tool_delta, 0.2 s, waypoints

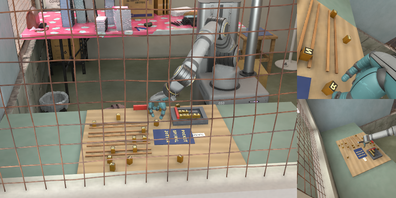R 27 691 1216, 0 100 0, -86 0 51, 12, tips 13 22 104, 13 57 106, 5 36 62. Base. Camera 743, 0 45 89, 100 1 0

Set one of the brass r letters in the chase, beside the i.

R505499510500500501500t500500500i500499500m500500500
